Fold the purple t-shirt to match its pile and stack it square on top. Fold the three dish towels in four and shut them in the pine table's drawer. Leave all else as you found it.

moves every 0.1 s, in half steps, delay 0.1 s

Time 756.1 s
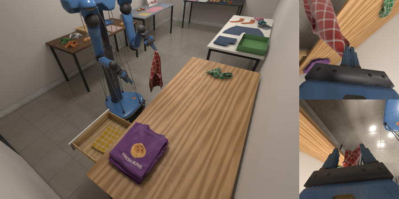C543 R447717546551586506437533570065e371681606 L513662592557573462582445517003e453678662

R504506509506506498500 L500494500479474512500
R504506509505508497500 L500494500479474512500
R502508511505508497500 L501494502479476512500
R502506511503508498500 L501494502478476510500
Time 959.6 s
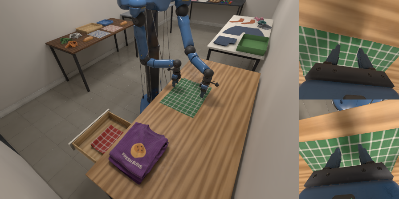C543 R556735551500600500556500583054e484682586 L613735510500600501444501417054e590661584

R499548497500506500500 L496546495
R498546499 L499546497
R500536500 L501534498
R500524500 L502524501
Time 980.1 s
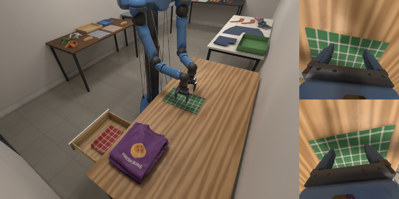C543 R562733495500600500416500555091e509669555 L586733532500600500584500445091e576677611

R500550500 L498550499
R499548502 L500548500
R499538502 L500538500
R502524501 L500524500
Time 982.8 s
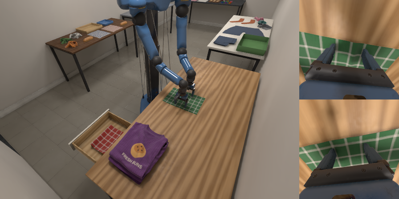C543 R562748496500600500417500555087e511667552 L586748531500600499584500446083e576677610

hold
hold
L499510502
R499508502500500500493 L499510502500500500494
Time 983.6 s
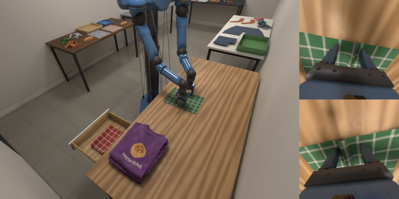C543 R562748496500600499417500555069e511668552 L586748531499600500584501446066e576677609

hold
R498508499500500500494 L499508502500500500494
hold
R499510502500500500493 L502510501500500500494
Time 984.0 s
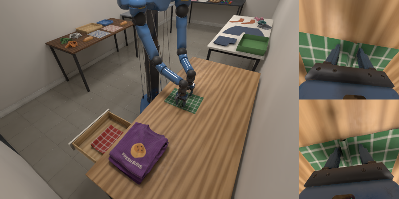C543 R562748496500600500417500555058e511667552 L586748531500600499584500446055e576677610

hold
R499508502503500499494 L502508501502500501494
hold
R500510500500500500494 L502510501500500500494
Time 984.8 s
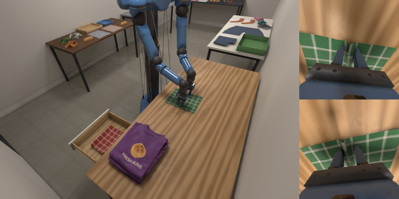C543 R562748496500600500417500555035e511667552 L586748531500600499584500446032e576677610

hold
R497510501502500501493 L499510502500500500494
hold
R499510502502498501494 L502510501502500501494
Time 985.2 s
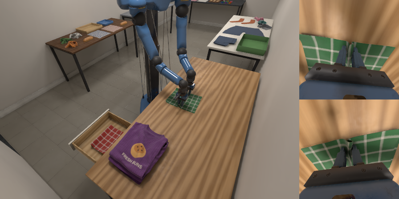C543 R562748496500600500417500555022e511667552 L586748531500600499584500446021e576677609

hold
R497508501500500500493 L501510503500500500493
hold
R497510501502500501496 L501510503500500500494
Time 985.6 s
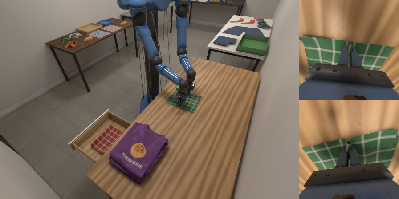C543 R562748496500600499416501555011e511668552 L586748531500600499584500446013e576677610

hold
L502510501503500499495
L502510501503500499495
R497508501
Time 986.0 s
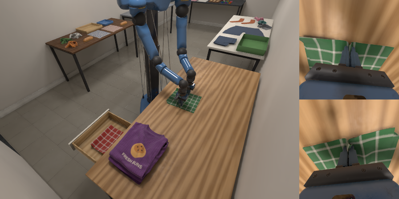C543 R562748496500600500416500555008e511667552 L586748531500600500584500446008e576677609

L501508503
hold
R497510501 L501510503
hold
R497508501
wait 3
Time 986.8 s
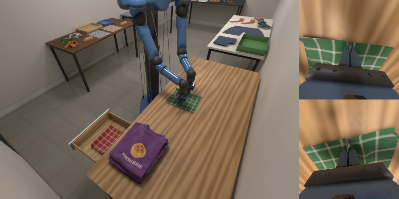C543 R562748496500600500416500555008e511667552 L586748531500600499584500446008e576677609

hold
hold
R497510501
hold
hold
R497508501
hold
L501508503
hold
L501510503
hold
hold
R497510501
hold
hold
R497508501
hold
hold
hold
L501508503
hold
R497510501 L501510503
hold
R497508501
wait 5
R497510501
hold
R497508501
hold
hold
L501508503
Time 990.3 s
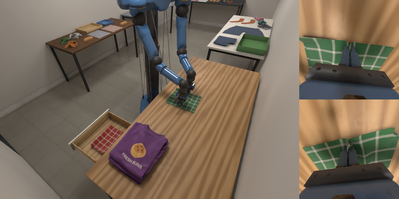C543 R562748495500600500416500555008e511667552 L586748531500600499584500446008e576677610

hold
R497510501 L501510503
hold
R497508501
hold
hold
R497510501
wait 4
R497496501501500498500 L501496503
R497482501 L501482503501500498500
R498464499499500497500 L501464498497500496500
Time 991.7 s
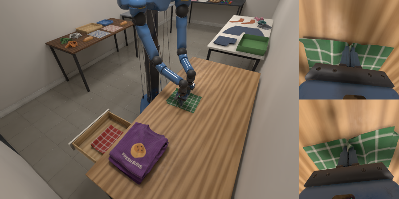C543 R562748496500600500416500555007e510668553 L586748532500600500584500446006e576677610

R500450500497500496500 L499450502497500496500
R498446504497500496500 L498446504498500495500
R499446502498500495500 L499446502498500495500
R499446497495500493500 L500446500497500494500
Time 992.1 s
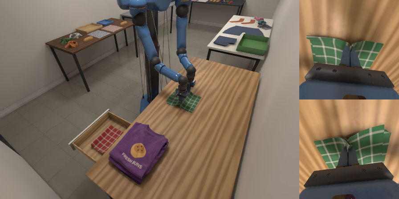C543 R562738496503600499416503555007e507670556 L586738531503600498584497446006e576678612

R499444497493500492500 L501444498494500490500
R501442498494500490500 L501442498494500490500
R500442500494500490500 L499442502494500490500
R499446502494500490500 L499446502492500489500
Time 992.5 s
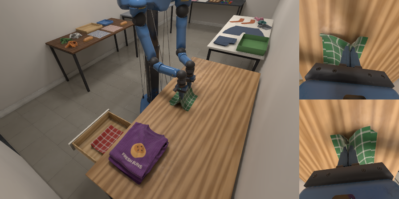C543 R562725495510599494417511554007e504673559 L586725531509599494583489446006e575678614

R499452502494500490500 L502452501492502489500
R496462503494506490500 L503462499494508490500
R494470506494514490500 L505470498495512493500
R492476514495518493500 L509476500494516494500
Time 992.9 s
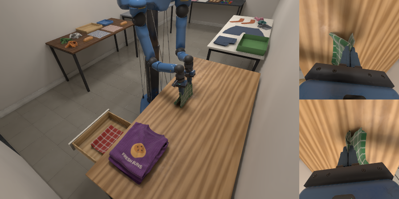C543 R562714496517598489419521555007e501675561 L586714531517598488581479445006e573679615

R491478520497520494500 L512478502494520494500
R489482526497520494500 L516482504494522494500
R487484525495520493500 L517484502492520494500
R488486523495520493500 L513486500492520494500
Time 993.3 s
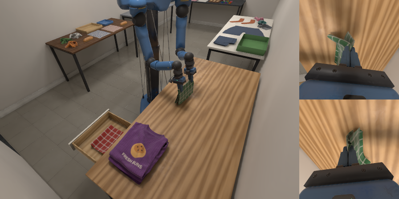C543 R560709500521596483430527566007e497677567 L589709532519596481571473435006e574679618

R490490524497520494500 L511490501496522495500
R491494525497520496500 L512492499495522497500
R492494523496520495500 L513494498495520497500
R492494523496522495500 L510496498495520497500
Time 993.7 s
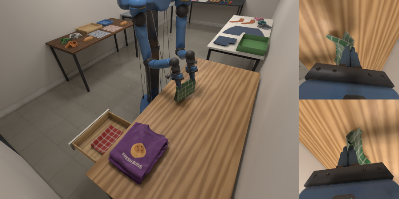C543 R557707505522595476442532575007e493679573 L591707532518595473558468425006e574680621

R492496523497520496500 L509496500494520499500
R494498520497516496500 L507496499494516499500
R495500513497512496500 L505498498496512498500
R497498505
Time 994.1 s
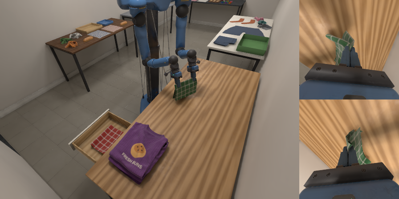C543 R556706510521593470455536582007e489681578 L593706531515593467547464419006e575681624

R499500502
hold
hold
hold
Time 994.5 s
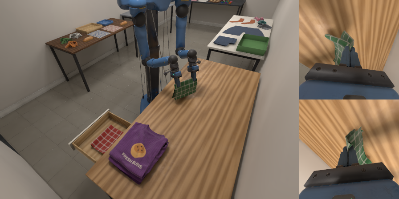C543 R556706511521593469457537582007e488681579 L594706531515593466544463418006e575681625

hold
hold
hold
hold
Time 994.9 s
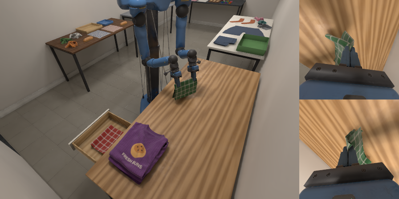C543 R556706511521593469457537582007e488681579 L594706531515593466544463418006e575681625

hold
hold
hold
hold
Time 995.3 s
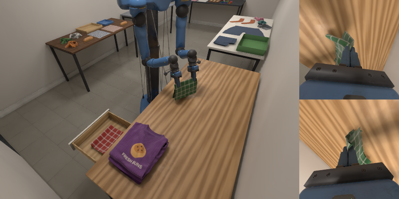C543 R556706511521593469457537582007e488681579 L594706531515593466545463418006e575681625

hold
hold
hold
hold
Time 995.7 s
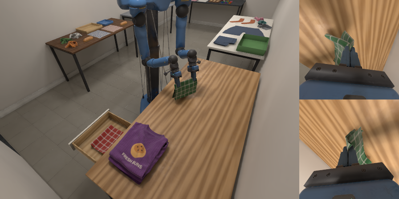C543 R556706511521593469457537582007e488681579 L594706531515593466545463418006e575681625

hold
B499499501
B498496502
B496492504
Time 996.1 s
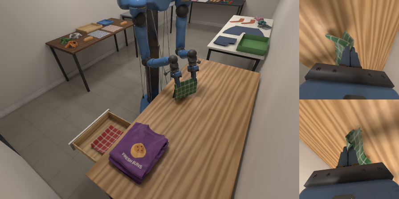C543 R556706511521593469457537582007e488681579 L594706531515593466545463418006e575681625

B493488507
B491484509
R496498500500500500500 B489480511
R497498501 B487477513
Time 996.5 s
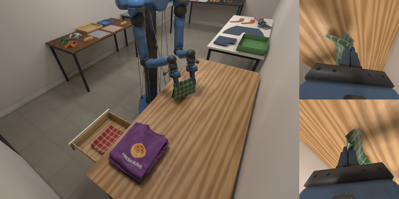C543 R552706512522593470455537581007e481681578 L589706533515593466547463419006e566681626

B485473515
B484470517
B483467519
B481465520
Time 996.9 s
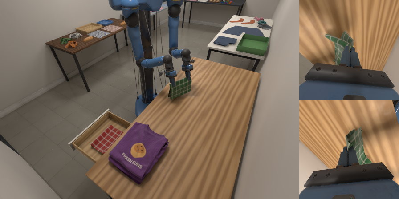C543 R545706514523593471452537579007e473681577 L581706536517593467550463422006e556681628

B480462521
B479460523
B477458524
B476456525
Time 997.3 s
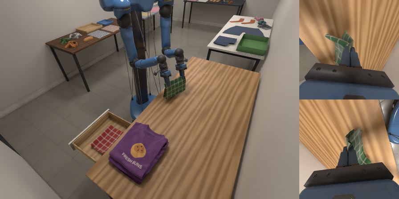C543 R532706516525593472446537575007e453681573 L567706541519593468556463426006e531681631

B476455525
B476454526
B475453526
B475452527
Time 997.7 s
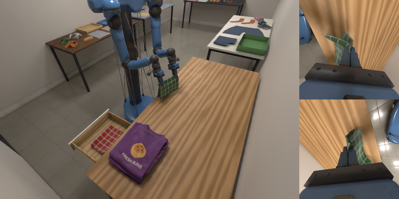C543 R518706517527593475440537571007e435681568 L550706545522593470561463430006e508681632

B475453527
B475453527
B475454526
B476455525
